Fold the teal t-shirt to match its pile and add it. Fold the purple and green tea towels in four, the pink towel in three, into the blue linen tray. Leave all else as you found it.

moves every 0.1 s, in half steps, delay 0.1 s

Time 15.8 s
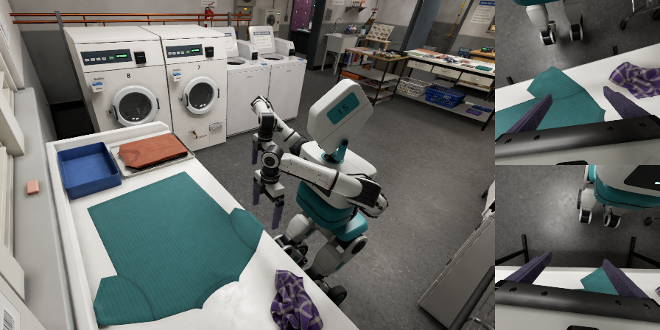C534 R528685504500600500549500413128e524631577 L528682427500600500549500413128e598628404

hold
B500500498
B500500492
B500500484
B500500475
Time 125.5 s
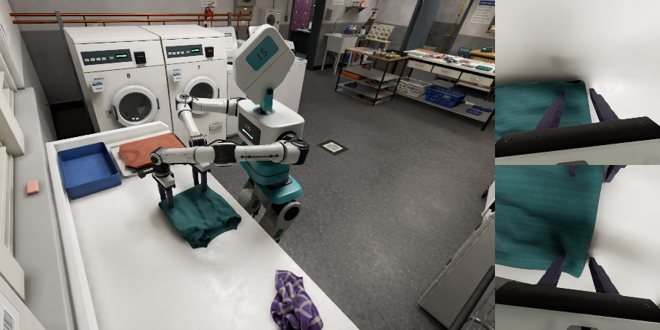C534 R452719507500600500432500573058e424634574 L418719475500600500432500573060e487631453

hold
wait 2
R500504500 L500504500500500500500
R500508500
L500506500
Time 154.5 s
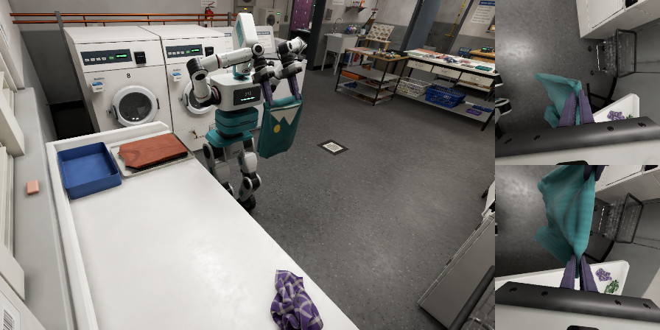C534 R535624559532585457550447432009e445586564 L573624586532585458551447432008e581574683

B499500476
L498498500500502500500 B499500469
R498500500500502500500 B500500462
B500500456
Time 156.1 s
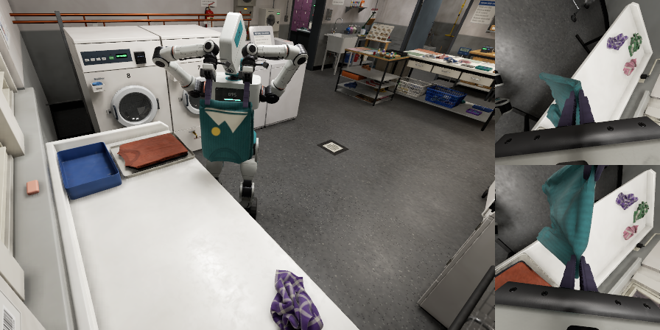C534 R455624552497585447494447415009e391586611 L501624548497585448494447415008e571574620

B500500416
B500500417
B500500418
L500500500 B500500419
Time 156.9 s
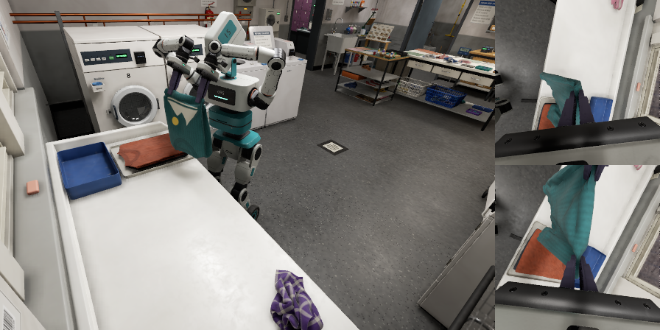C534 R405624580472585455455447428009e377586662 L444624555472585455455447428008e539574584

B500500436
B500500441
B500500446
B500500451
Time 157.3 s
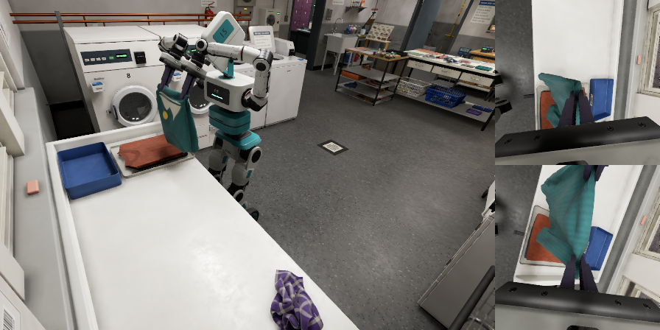C534 R390624597464585461442447438009e378586684 L423624565464585461442447438008e522574575

B500500457
L502500498 B500500463
B500500470
R502500498 B500500476
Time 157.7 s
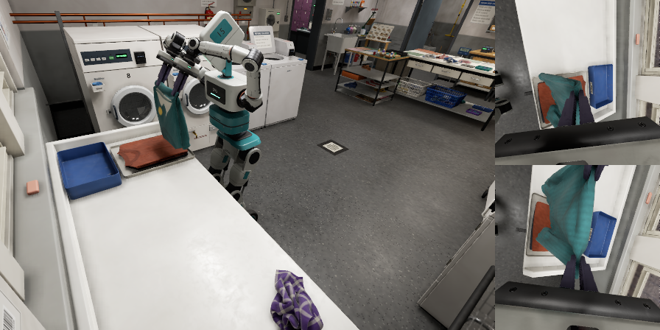C534 R382624609459585466435447446009e382586698 L411624574460585466435447446008e510574571

B500500483
R500500498 L502498498 B500500490
hold
hold
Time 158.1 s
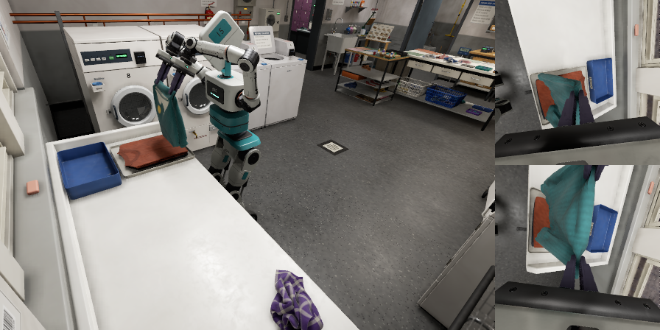C534 R380624613458585468433447449009e384586703 L408624577458585468432447448008e505574570

hold
hold
hold
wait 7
R489494492498500502500 L489496492498500502500
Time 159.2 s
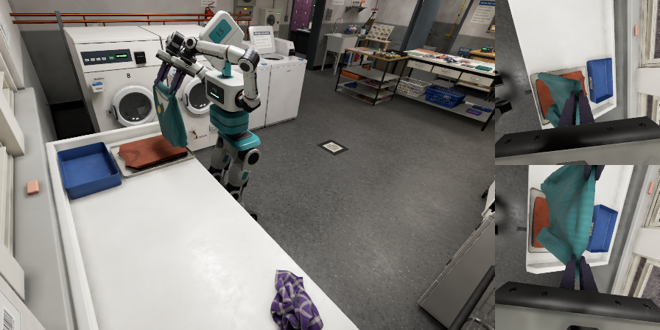C534 R380624613458585468433447449009e384586703 L408624577458585468432447448008e505574570

R476490485495500505500 L476490485495500505500
R463484477493502509500 L463484475493500509500
R452480469490502511500 L454480467490500511500
R448478467490500513500 L450478465490500513500
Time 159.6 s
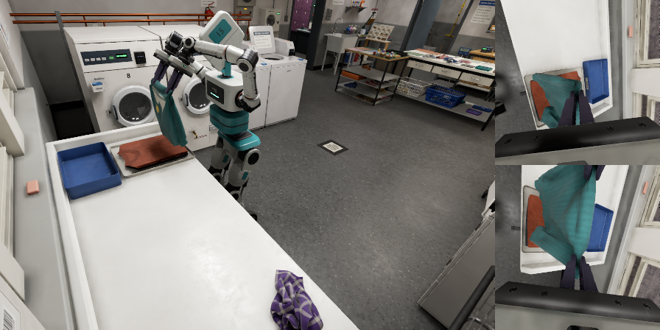C534 R375622610455582465435443450009e384586702 L403622573455582465435443450008e503574570

R448478467490500513500 L450480465490502513500
R448478467490500513500 L449480463490502513500
R448480465490500515500 L449482463490500513500
R446482466490502515500 L449482463490500515500
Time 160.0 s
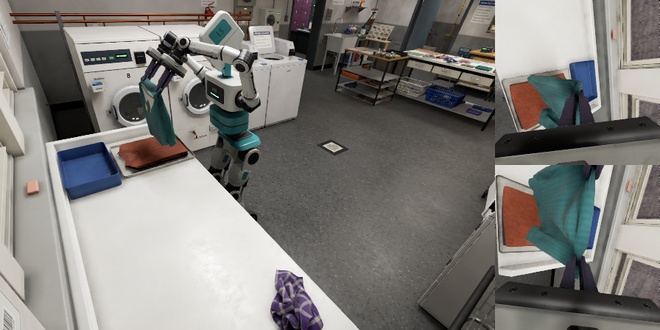C534 R366618604449576461439435454009e383588700 L394618567449577461439436454008e499575570

R446484466488502512500e499502490 L448484465490500515500
R448486465488500512500 L451486463490500515500
R448488465490500515500 L451490463490500513500
R448492465490500515500 L449490463490500513500e477504505
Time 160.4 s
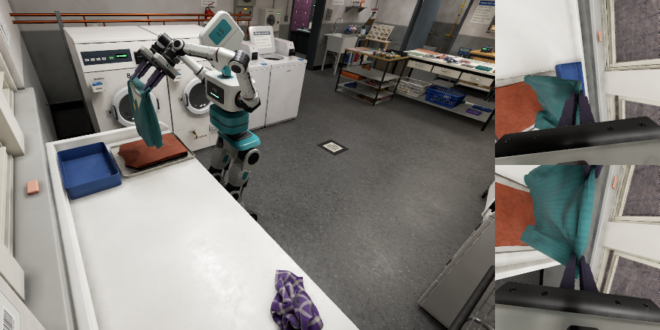C534 R354614596442568456445427459009e382589697 L382614558442568456446427459008e493577569

R448494465490500513500 L449494463488500512500
R446496466488500512500 L449496463488500514500
R446496464488500514500 L449498463490500515500
R447500462490500515500 L447498460490500515500
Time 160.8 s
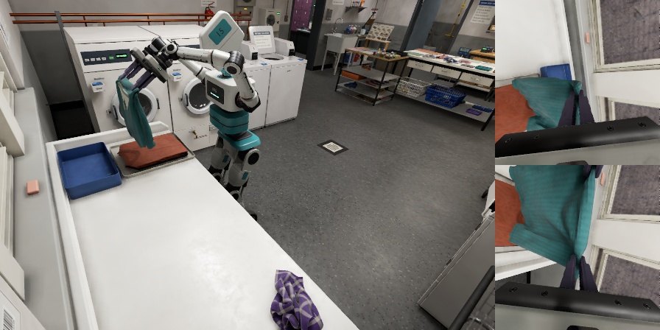C534 R341613587435558451454419465009e380591693 L370613549435558451454419465008e487578570

R447498462490502515500 L447500460490500515500
R445498460488502514500 L445500460490500515500e465528487
R445500460488500512500 L445498460490500515500e462534483
R445500460490498513500 L445498460490500515500e460540480
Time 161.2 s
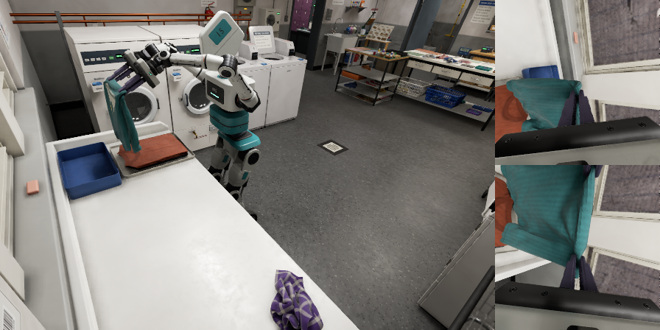C534 R329613579429547447462412472009e379595688 L358613541430548447462412471008e480583568

R445498460490500515500 L447498460488500514500e462540483
R447498462488500514500 L449498461488500514500e462544485
R451498463488500514500 L451498461490500515500e463542489
R452498465488500514500 L452500465490500515500e465542491
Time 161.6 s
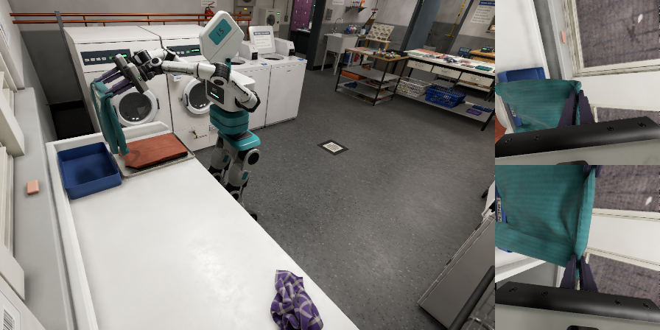C534 R319613571426538445470407477009e378600681 L347613533426538444470407477008e471592565

R456502468490500515500 L454502467490500515500e465544491
R458516470490500511500 L458514468490500513500e465552487
R462528470493500509500 L464528471493500509500e469552490
R471534478495500507500 L471534478495500507500e475546492
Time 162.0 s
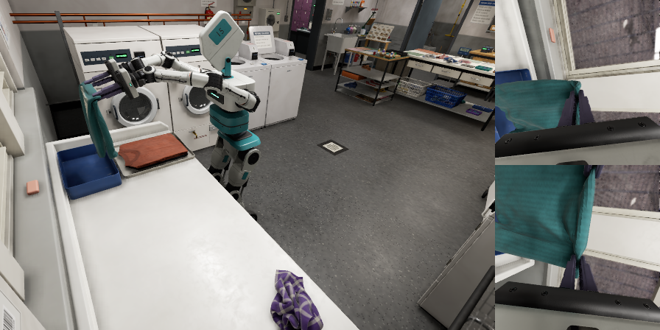C534 R308614562423526442480403484009e377606674 L336614525423525442480403485008e463602563

R482528485495500505500 L482528485495500505500e483540490
R491514495 L491514493
hold
hold
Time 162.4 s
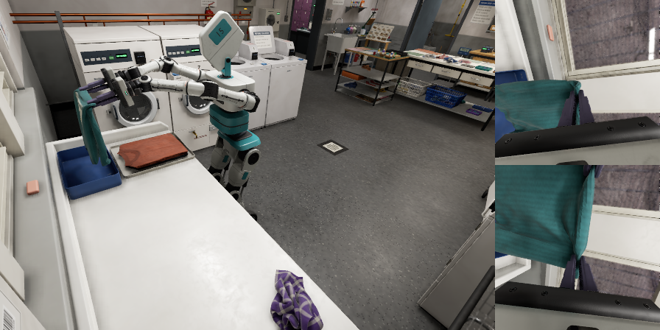C534 R303620559422521441483402487009e376611671 L331620521422521441483402487008e459610561

hold
hold
hold
hold
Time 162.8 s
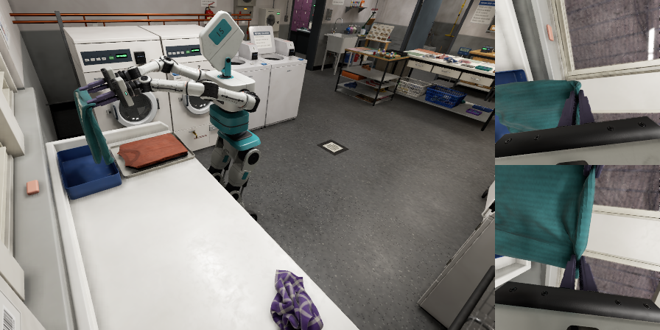C534 R303620559422521441483402487009e376611671 L331620521422521441483402488008e459610561

hold
hold
hold
hold
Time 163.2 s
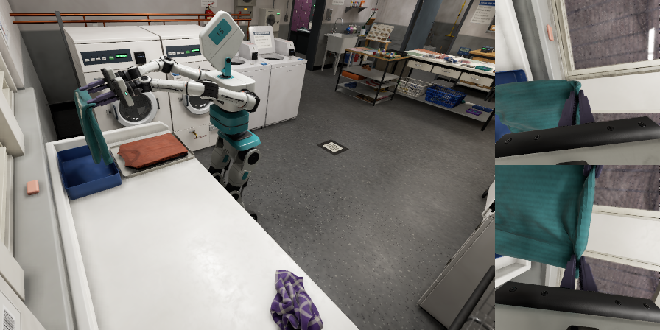C534 R303620559422521441483402487009e376611671 L331620521422521441483402488008e459610561

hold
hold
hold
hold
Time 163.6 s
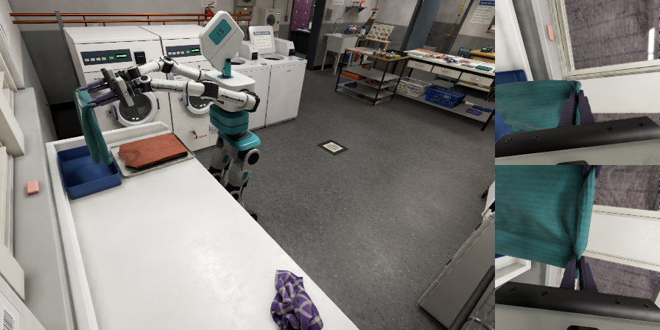C534 R303620559422521441483402487009e376611671 L331620521422521441483402488008e459610561

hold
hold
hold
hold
